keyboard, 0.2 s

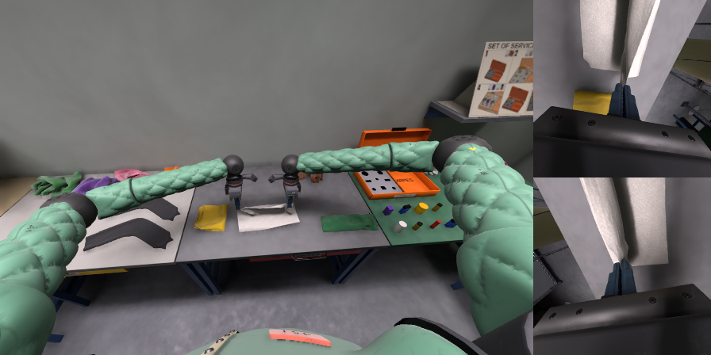R 108 684 513, 2 97 -26, -8 26 96, 2. L -132 671 494, 2 97 -26, 8 -26 -96, 2. Base. Head -5 44. Camera 1581, 0 70 71, 100 0 0

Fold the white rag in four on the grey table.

R> d2 f1 w4 k1 x2 L> d2 f3 w2 k1 x2
